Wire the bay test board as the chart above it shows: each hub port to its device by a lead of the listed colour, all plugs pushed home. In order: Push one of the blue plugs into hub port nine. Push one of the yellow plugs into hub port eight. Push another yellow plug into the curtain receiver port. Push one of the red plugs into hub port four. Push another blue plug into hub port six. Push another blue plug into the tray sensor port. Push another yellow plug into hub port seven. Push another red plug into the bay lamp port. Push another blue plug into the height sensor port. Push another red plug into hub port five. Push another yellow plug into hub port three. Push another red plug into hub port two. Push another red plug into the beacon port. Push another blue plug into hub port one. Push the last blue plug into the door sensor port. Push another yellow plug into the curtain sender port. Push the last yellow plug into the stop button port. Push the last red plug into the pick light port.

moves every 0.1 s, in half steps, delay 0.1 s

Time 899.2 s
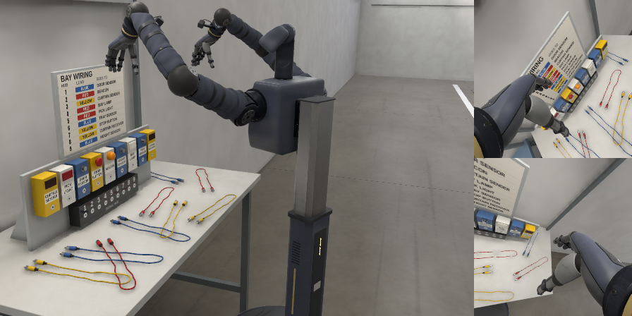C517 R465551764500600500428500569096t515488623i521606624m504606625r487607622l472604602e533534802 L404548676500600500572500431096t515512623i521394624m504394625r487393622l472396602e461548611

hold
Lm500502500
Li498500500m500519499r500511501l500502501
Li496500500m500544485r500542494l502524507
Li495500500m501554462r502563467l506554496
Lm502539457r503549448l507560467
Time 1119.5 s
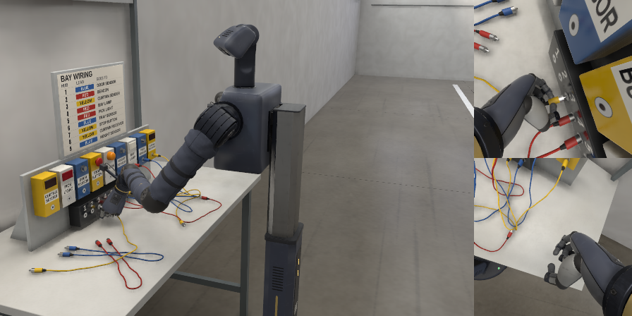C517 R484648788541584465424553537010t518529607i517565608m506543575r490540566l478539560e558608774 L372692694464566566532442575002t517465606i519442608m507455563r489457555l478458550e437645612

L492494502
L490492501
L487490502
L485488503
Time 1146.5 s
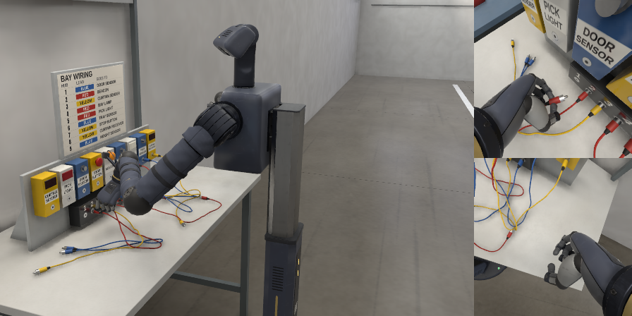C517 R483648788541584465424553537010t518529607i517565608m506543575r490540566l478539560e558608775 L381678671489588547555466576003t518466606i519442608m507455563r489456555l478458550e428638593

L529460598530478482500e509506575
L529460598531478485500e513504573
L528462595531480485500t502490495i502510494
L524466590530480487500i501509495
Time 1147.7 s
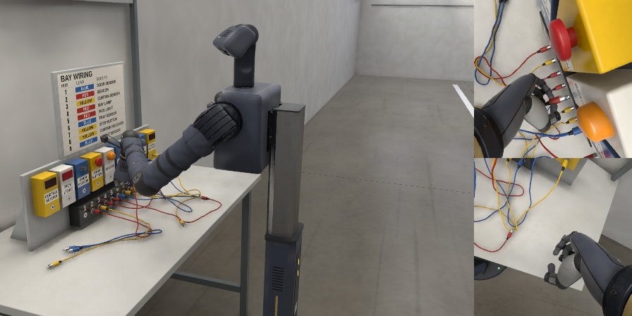C517 R483648788541584465424553537010t518529607i517565608m506543575r490540566l478539560e558608774 L384665713488564576522427565003t518466606i519442608m507455563r489456555l478458550e429635623

L500500500
hold
hold
hold
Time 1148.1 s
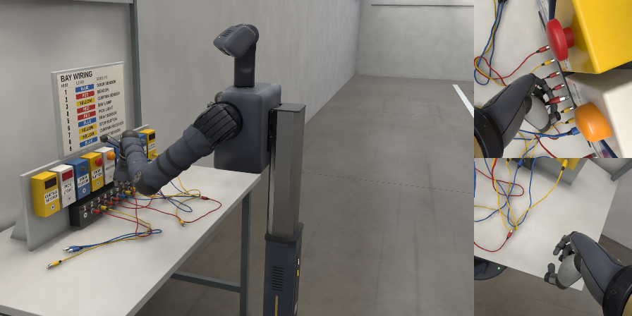C517 R483648788541584465424553537010t518529607i517565608m506543575r490540566l478539560e558608774 L384665714488564576522427565003t518466606i519442608m507455563r489456555l478458550e429635624

hold
hold
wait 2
L497498501499498497500
L495498502498496495500e488486505
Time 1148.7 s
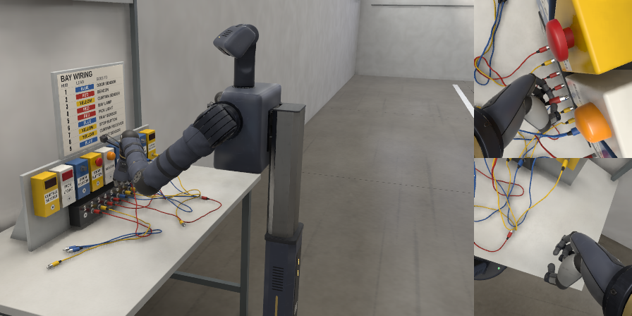C517 R483648788541584465424553537010t518529607i517565608m506543575r490540566l478539560e558608774 L384665713488564576521427565003t518466606i519442608m507455563r489456555l478458550e429635624

L491498504498494495500
L488500505e484480505
L488498505499498497500e483478502
L487498502e486482501
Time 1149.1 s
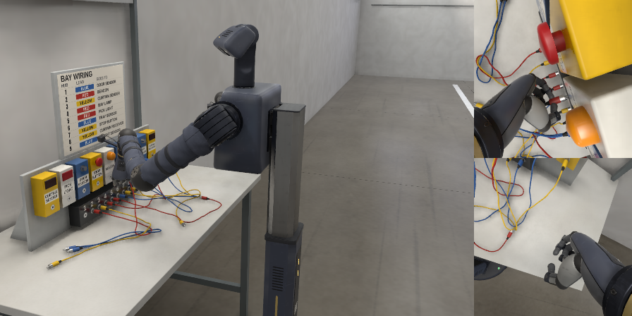C517 R483648788541584465424553537010t518529607i517565608m506543575r490540566l478539560e558608774 L382665715487565575517427566003t518466606i519442608m507455563r489456555l478458550e426630625

L489498503
L489498503t501490495i501510494
L486498504t502488494i502512493
L484498505t503486493i503514492e490484501
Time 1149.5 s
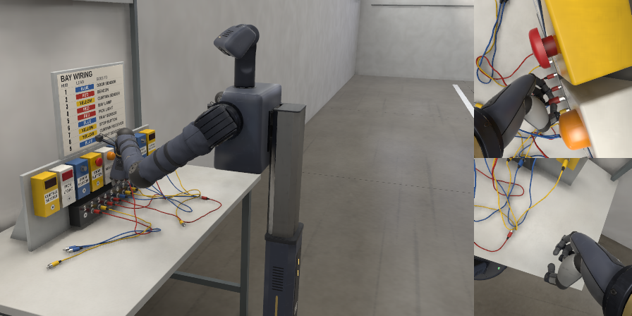C517 R484648788541584465424553537010t518529607i517565608m506543575r490540566l478539560e558608774 L380665715487565575517427566003t518466606i518442608m507455563r489456555l478458550e425629626

L483498507t503484492i503516491e486480501
L481498506t503482491i503517489e487482502
L481498506t504481489i504519487e493486505
L483498507
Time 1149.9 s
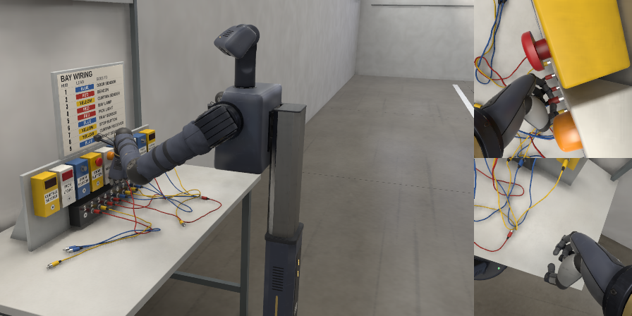C517 R484648788541584465424553537010t518529607i517565608m506543575r490540566l478539560e558608774 L379665715487565575516427566002t517465606i519442608m507455563r489456555l478458550e423626626

hold
hold
hold
R509502500500502500500 L488498505t504486492i503515491
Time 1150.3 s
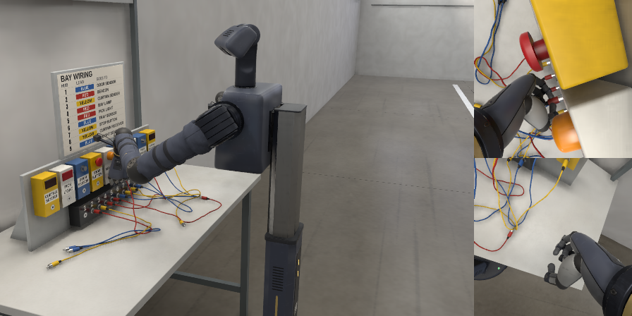C517 R484648788541584465424552537010t518529607i517565608m506543575r490540566l478539560e558608774 L379665715487565575516427566002t516465605i518442608m507455563r489456555l478458550e423625626

R527504501501506503500 L491498504t501495498i501506498
R553506499502512505500 L495500502t500501500i500499500
R578506499503516506500 L500500500t500503501i500499500
R598504496505520507500 L504500500t501504500i500498499
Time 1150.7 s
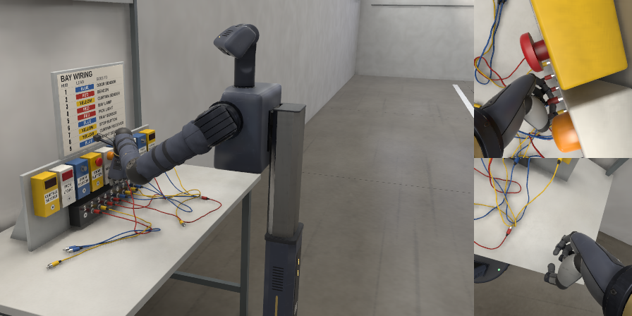C517 R495649787534586463425549544010t518529607i517565608m506543575r490540566l478539560e567617764 L378665715487565575517427566004t516466606i518440608m507455563r489456555l478458550e423626625

R610502494504522505500 L508498498t500504500i499497500
R618502492504522502500e564522407 L515490494t501504500i499495500m500501505r500502504l500502503
R619500490500522500500 L520480488500502500500t501502501i499496500m500502507r500501503l500501503
R619498487497522496500 L528470474500506500500i499497500m500502508r500502506l500501504
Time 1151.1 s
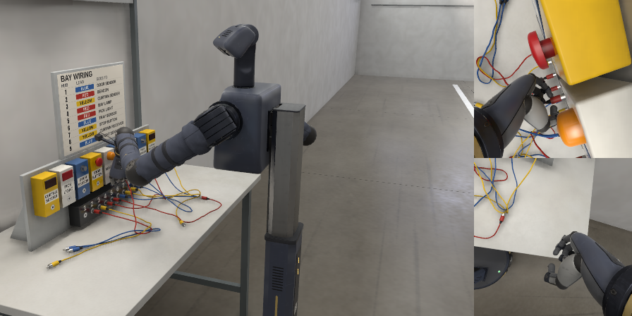C517 R520649786525588460432545558010t518529607i517565608m506543575r490540566l478539560e581623743 L381663714488565575517427566011t517471606i517435608m507456567r490458558l478459553e422627624

R612496486494522494500 L532466458498510499500i500499500m500500506r500501503
R601496487492520493500 L529474429496520500500i500501500l501502504e487510427
R588496489493518492500 L523482403496528500500m500500502r500500502l501501504e486508401
R565496490495512493500 L518488383494536499500l501501503
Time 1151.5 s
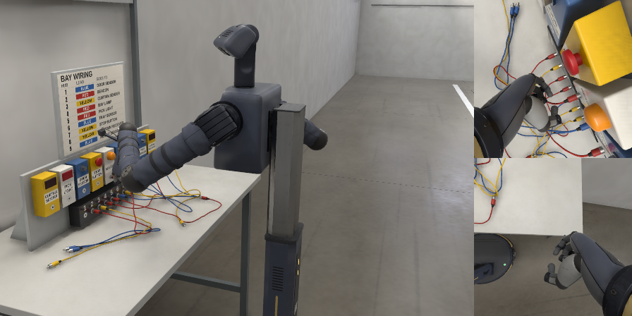C517 R542649783522585453444551566010t518529607i517565608m506543575r490540566l478539560e588622730 L388657700497567575526428565011t517471607i517435608m507456573r490459562l478461557e420629609

R541498492496508495500 L516492374494540499500r500500502
R518500496 L514494371494540499500r500500502l501500501
R504500500 L514492371493540501500r500500502
L515492372493542501500e513472375
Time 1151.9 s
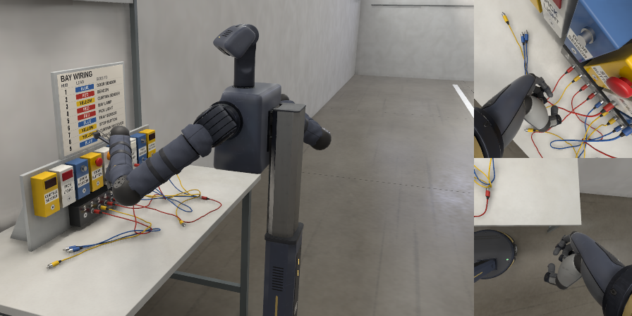C517 R547648782521584450447553567010t518529607i517565608m506543575r490540566l478539560e589621727 L392655672518570569544432558010t517471607i517435608m507457574r490459565l479461559e421629582

L516492370493542501500r500501501
L516492370493540501500
L516492370492540502500
L515492372494540503500
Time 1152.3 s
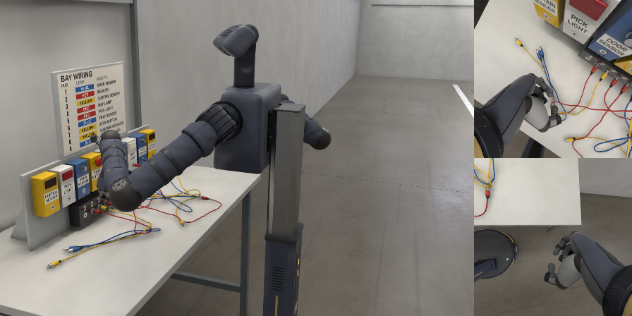C517 R547648782522584450447553567010t518529607i517565608m506543575r490540566l478539560e589621727 L396654647534573559559435547010t517471607i517435608m507457574r490460566l479461559e426623562

L514492373494538503500
L514492373494538503500
L516492374494538503500
L514492373495536504500
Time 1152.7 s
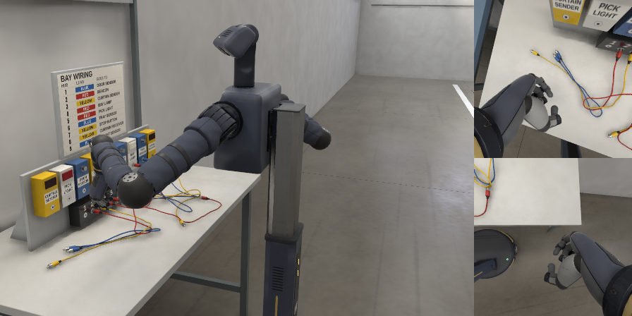C517 R547648782522584450447553567010t518529607i517565608m506543575r490540566l478539560e589621727 L401652615548578541574439529010t517471607i517435608m507457574r490460566l479461559e441606535

L514490373495536504500
L516490374495536504500
L516492374495536504500
L516492374494536506500
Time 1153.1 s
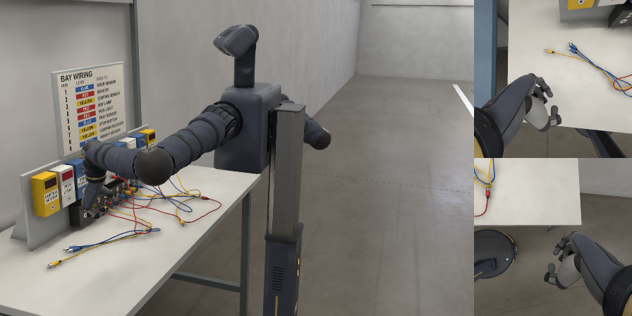C517 R547648782522584450447553567010t518529607i517565608m506543575r490540566l478539560e589621727 L405650587554580525581442510010t517471607i517435608m507457574r490460566l479461559e456582522

L515492376496536507500e560390487
L514492382497534505500
L512492395497530505500
L509494421498522504500
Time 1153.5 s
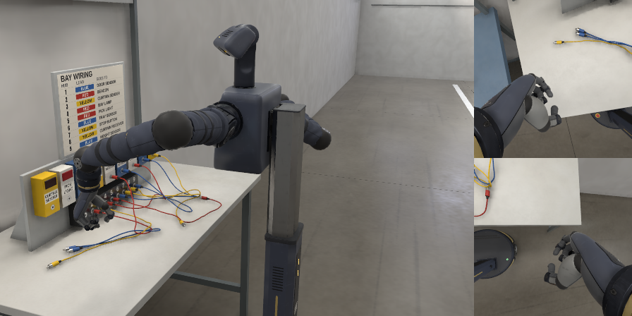C517 R547648782522584450447553567010t518529607i517565608m506543575r490540566l478539560e589621728 L408648561555583509584446490010t517471607i517435608m507457574r490460566l479461559e467562521

L506496451498514504500
L504500477
hold
hold
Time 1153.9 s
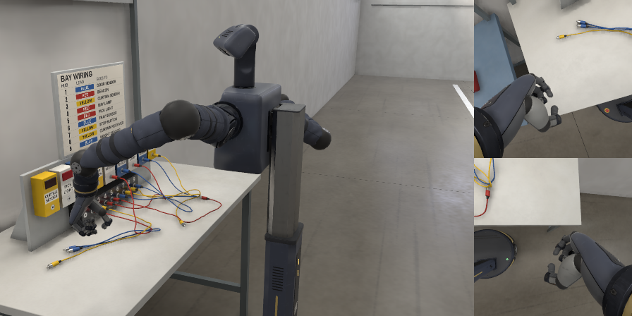C517 R547648782522584450447553567010t518529607i517565608m506543575r490540566l478539560e589621728 L409648554554584505584447486010t517471607i517435608m507457574r490460566l479461559e469559521

hold
B500500503
B500500511
B500500524
B500500537
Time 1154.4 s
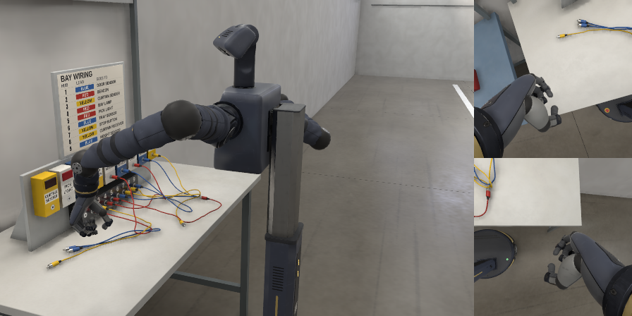C517 R546648782522584450447553566010t518529607i517565608m506543575r490540566l478539560e588621728 L410648553554584506584447487010t517471607i517435608m507457574r490460566l479461559e471559520

R498498499 L501500498 B500500548
L502500496 B500500557
R498500499 B500500565
B500500570
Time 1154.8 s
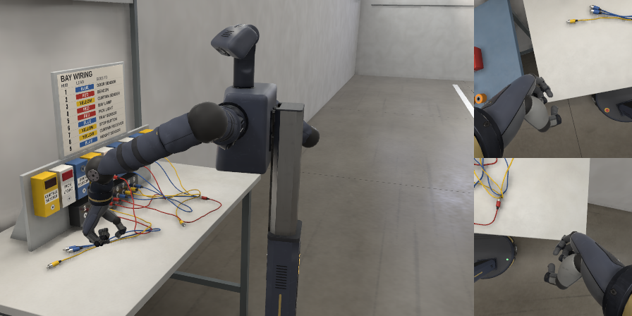C517 R523648785530584455437553556010t518529607i517565608m506543575r490540566l478539560e572621740 L427648536552584514585447501010t517471607i517435608m507457574r490460566l479461559e496559513

B500500574
R499500502 B500500576
B500500577
L502500501 B500500574
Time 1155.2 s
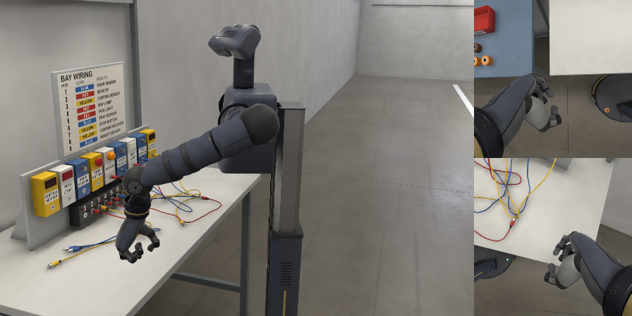C517 R496648783538584461427553543010t518529607i517565608m506543575r490540566l478539560e555621747 L450648520548584524583447517010t517471607i517435608m507457574r490460566l479461559e519559511

B500500569
B500500562
B500500554
B500500544
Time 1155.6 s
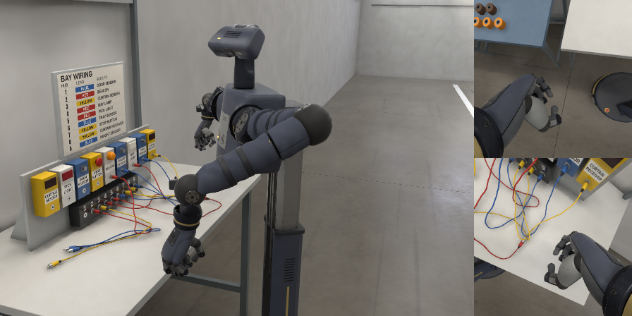C517 R468648775546584470419553527010t518529607i517565608m506543575r490540566l478539560e533621753 L479648508542584534578447534010t517471607i517435608m507457574r490460566l479461559e548559514

R502500501 L497498501 B500500532
B500500520
R502500501 L497500501 B501500508
R502500501 L497500501
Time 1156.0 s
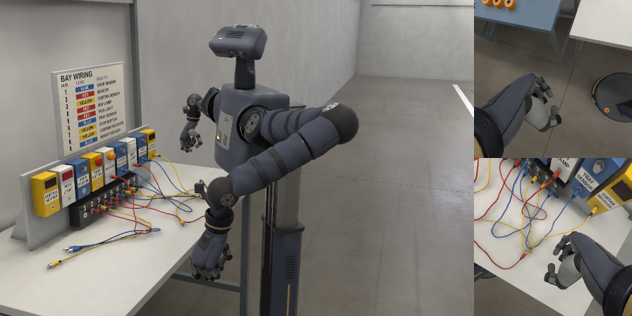C517 R455648768548584476417553518010t518529607i517565608m506543575r490540566l478539560e522621753 L494648504538584538574447542010t517471607i517435608m507457574r490460566l479461559e562559518

hold
hold
hold
hold
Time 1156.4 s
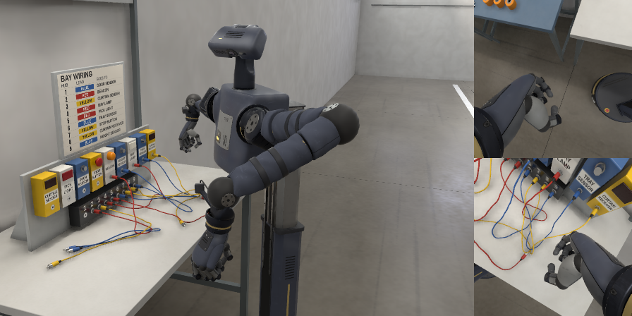C517 R455648768548584475417553518010t518529607i517565608m506543575r490540566l478539560e522621753 L493648504538584538574447542010t517471607i517435608m507457574r490460566l479461559e561559518

R490504490499502502500
R475508475499506502500
R455514453498510504500
R438520434496514507500
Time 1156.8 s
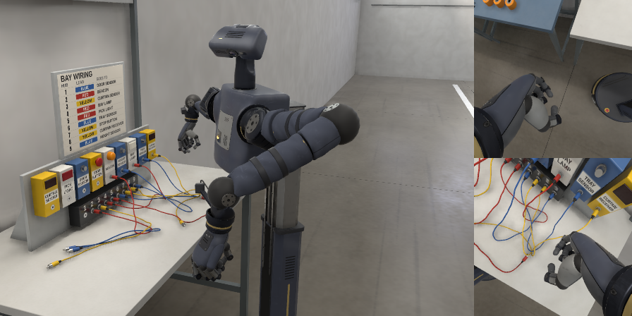C517 R453649766547584474417552519010t518529607i517565608m506543575r490540566l478539560e521622753 L493648505538584538574447542010t517471607i517435608m507457574r490460566l479461559e561559518

R425522420497516510500
R420524413497518510500
R417524409496518511500
R417522409496518511500
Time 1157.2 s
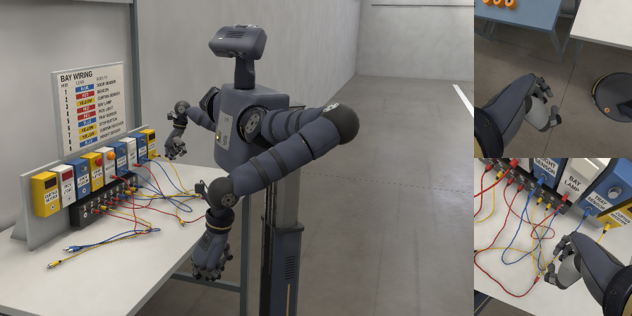C517 R437654749539586467417548528010t518529607i517565608m506543575r490540566l478539560e513629752 L493648505538584538574447542010t517471607i517435608m507457574r490460566l479461559e561559518

R420514409498520512500
R422506405498520512500
R424498402497522514500
R425496400499522515500
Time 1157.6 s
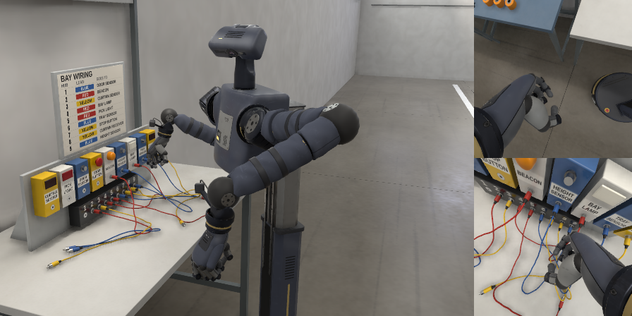C517 R419657728526588461418542539010t518529607i517565608m506543575r490540566l478539560e499636751 L493648505538584538574447542010t517471607i517435608m507457574r490460566l479461559e561559518

R427498401499522515500
R429502400500522513500
R434516400500522513500
R440532401500520516500
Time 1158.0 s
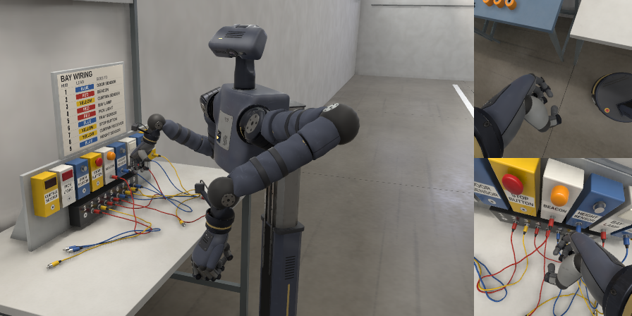C517 R400658704508590457422533553010t518529607i517565608m506543575r490540566l478539560e477644745 L493648505538584538574447542010t517471607i517435608m507457574r490460566l479461559e561559518

R445544400500520516500
R451552398501520514500
R451556398504520514500
R452556396504520514500
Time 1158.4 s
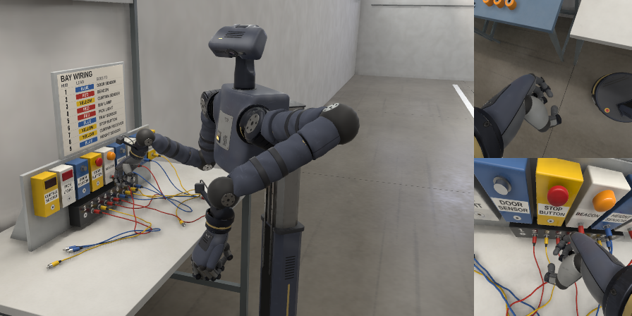C517 R389666685494590458427525564010t518529607i517565608m506543575r490540566l478539560e468650734 L493648505538584538574447542010t517471607i517435608m507457574r490460566l479461559e561559518

R454550393503522515500
R457542390505522516500
R459536387506520515500
R461530383507520513500e451502398
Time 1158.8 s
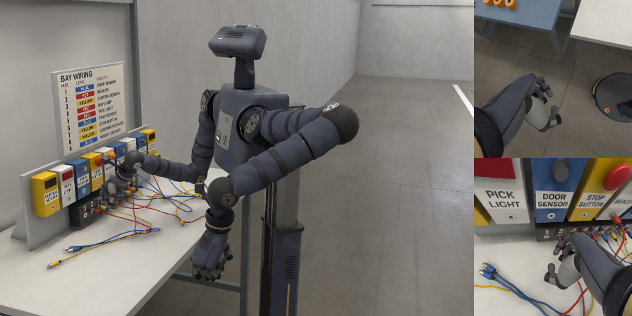C517 R377677659475590464437513577010t518529607i517565608m506543575r490540566l478539560e459658706 L493648505538584538574447542010t517471607i517435608m507457574r490460566l479461559e561559518

R462528386508520514500e443488405
R463530396508520514500e455484403
R473536417506516510500e474486413
R482538440505510507500
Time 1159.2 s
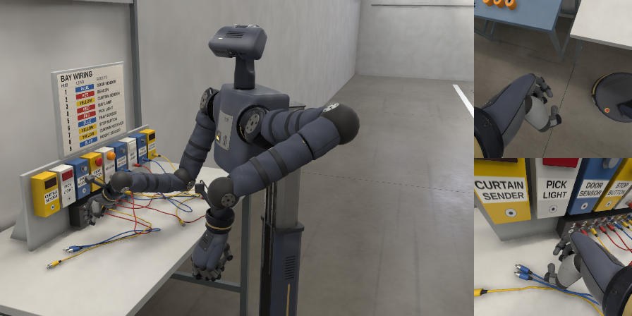C517 R368683635462589474448502586010t518529607i517565608m506543575r490540566l478539560e449655685 L493648504538584538574447542010t517471607i517435608m507457574r490460566l479461559e561559518

R492532468503506504500
R497524489
R500514500
hold
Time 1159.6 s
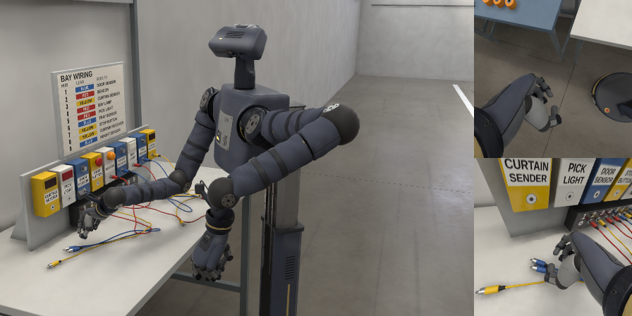C517 R366690629459588478452499588010t518529607i517565608m506543575r490540566l478539560e449655680 L493648504538584538574447542010t517471607i517435608m507457574r490460566l479461559e561559518

hold
hold
R489504494t499496500i499504500
R476510489500502500500
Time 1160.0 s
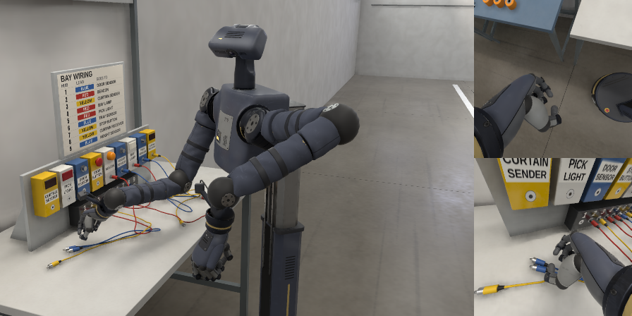C517 R366690629459588478452500588010t518529607i517565608m506543575r490540566l478539560e449655680 L493648504538584538574447542010t517471607i517435608m507457574r490460566l479461559e561559518

R458518484
R445522479500504500500
R446526478t500499500e456464460
R454526480500504500500e453460470
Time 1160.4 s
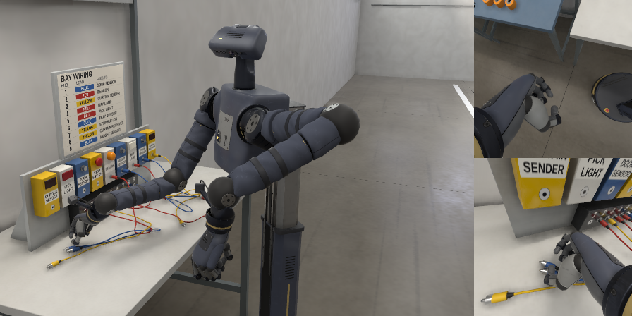C517 R356694625458588479454500589016t517525607i517569608m506544575r490540566l478539560e441648671 L493648505538584538574447542010t517471607i517435608m507457574r490460566l479461559e561559518

R471528491e467470482
R488526498e481484492
R500520500e490494501
R505510503e496500507
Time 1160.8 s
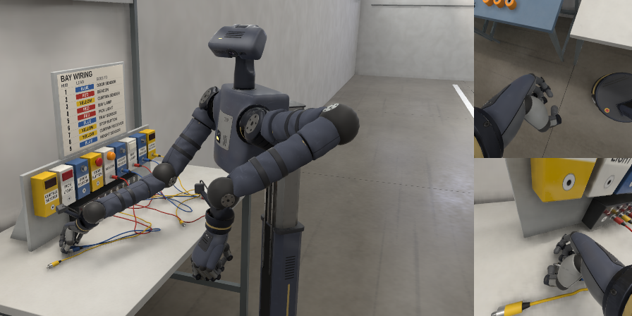C517 R351700623458588479455499589017t517525607i517569608m506544575r490540565l478539560e436644669 L493648504538584538574447542010t517471607i517435608m507457574r490460566l479461559e561559518

R512508507e504506514
R518506510
R519506511r500500502
R524506511
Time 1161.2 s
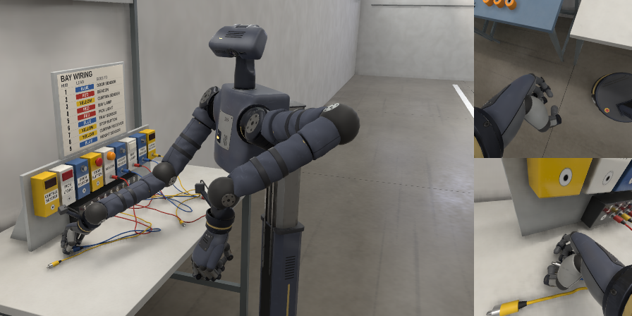C517 R353700624458588479455500589017t517525607i517569608m506544575r490540565l478539560e437646672 L493648504538584538574447542010t517471607i517435608m507457574r490460566l479461559e561559517

R524506511
R521502511
R521500511
R521500511
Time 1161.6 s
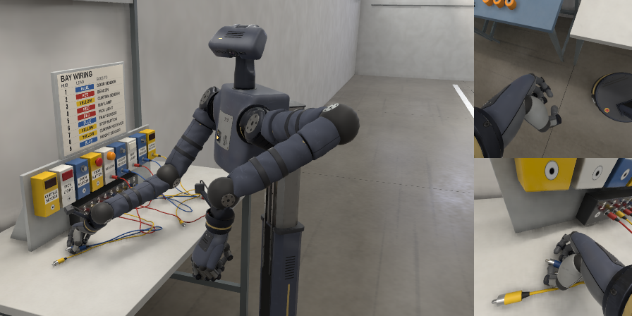C517 R358701626458588479455500589017t517525607i517569608m506544575r490540567l478539560e440649676 L493648504538584538574447542010t517471607i517435608m507457574r490460566l479461559e561559517

R519500511m500500499r500500499
R519502511
R514500508
R511500506
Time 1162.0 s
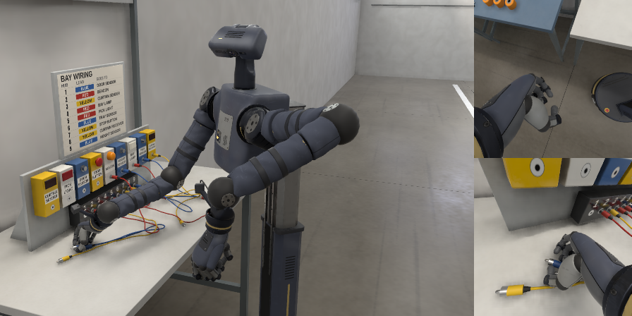C517 R362701628458588479455500589017t517524607i517569608m506544574r490540566l478539560e443651679 L493648504538584538574447542010t517471607i517435608m507457574r490460566l479461559e561559517

Rm500500501
hold
hold
hold
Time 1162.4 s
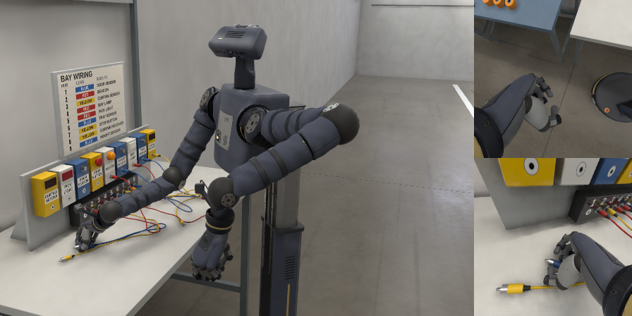C517 R363701629458588479455500589017t517524607i517569608m506544574r490540566l478539560e443652680 L493648504538584538574447542010t517471607i517435608m507457574r490460566l479461559e561559517

hold
hold
R497500505500504500500
R496500511500508500500
R494500519500514500500t500501499
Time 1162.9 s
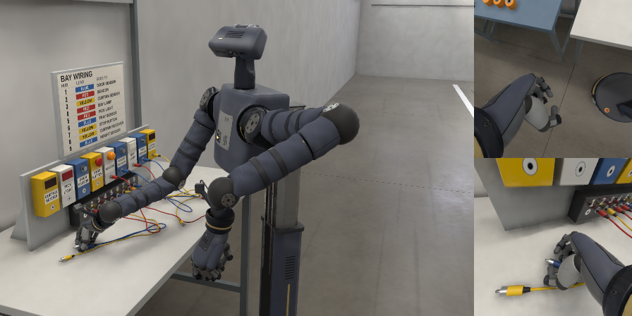C517 R363701630457588481458500591017t517524607i517569608m506544575r490540566l478539560e443651680 L493648504538584538574447542010t517471607i517435608m507457574r490460566l479461559e561559518

R491500525500518500500
R489500528500518500500
R491500529500518500500
R494500531500518500500t500500501
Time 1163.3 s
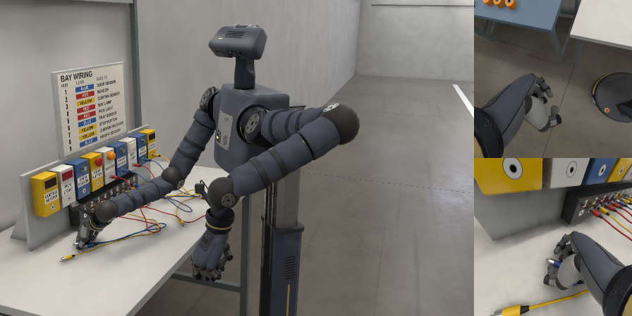C517 R360701636455588486470500595016t517525606i517569608m506544575r490540566l478539560e442651679 L493648504538584538574447542010t517471607i517435608m507457574r490460566l479461559e561559518

R498500529500518500500
R498500524500516500500
R499500515500510500500
R498500508
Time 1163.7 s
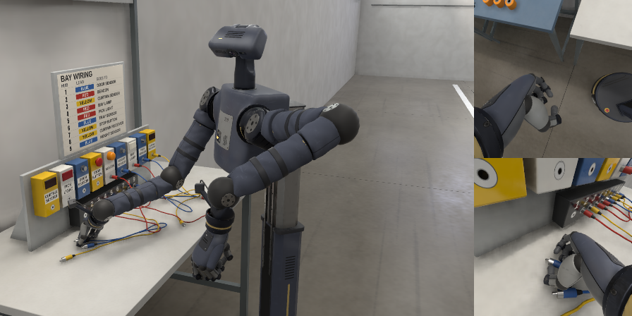C517 R360701641454588491481500598016t517525607i517569608m506544575r490540566l478539560e442650678 L493648504538584538574447542010t517471607i517435608m507457574r490460566l479461559e561559518

R498500504500502500500
hold
hold
hold
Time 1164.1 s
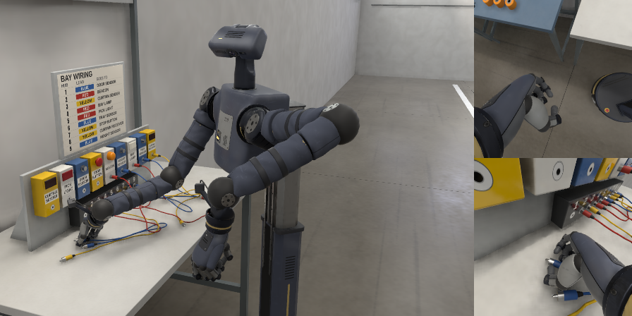C517 R360701642454588491482500598017t517525607i517569608m506544575r490540566l478539560e442650678 L493648504538584538574447542010t517471607i517435608m507457574r490460566l479461559e561559518

hold
hold
hold
hold
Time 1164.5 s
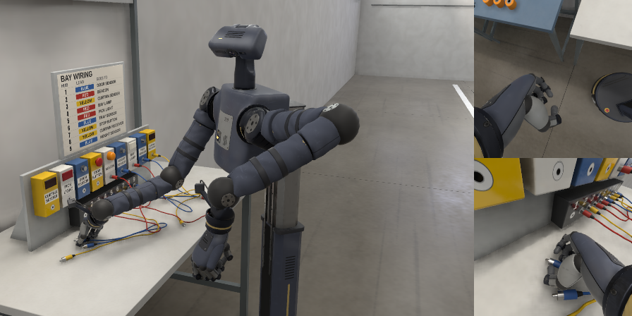C517 R360701642454588491482500598016t517525607i517569608m506544575r490540566l478539560e442650678 L493648504538584538574447542010t517471607i517435608m507457574r490460566l479461559e561559517

hold
hold
hold
hold
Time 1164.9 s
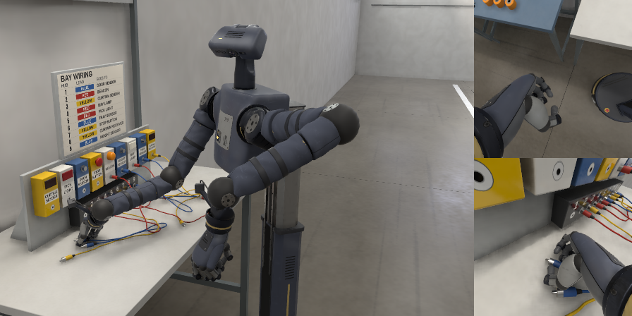C517 R360701642454588491482500598016t517525607i517569608m506544575r490540566l478539560e442650678 L493648504538584538574447542010t517471607i517435608m507457574r490460566l479461559e561559517

hold
hold
hold
hold
